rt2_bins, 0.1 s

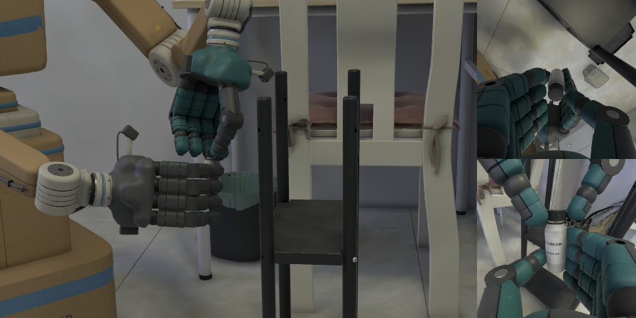R 633 224 433, 26 95 -17, 96 -23 18, 26, tips 0 -28 180, 43 24 183, 14 24 183, -14 24 183, -43 24 182. L 623 249 518, 12 -27 -96, 99 -7 14, 31, tips 0 29 180, 43 -28 183, 14 -28 183, -14 -28 183, -43 -28 183. Camera 1800 -537 862, -78 57 -25, 59 81 -3

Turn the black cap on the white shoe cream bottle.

0 128 128 128 128 128 128 236 128 128 128 128 128 128 128 128 128 128 128 128 128 128 128 128 128 128 128 128 128 234 128 124 128 128 132 128 128 132 128 128 132 128 128 132 128
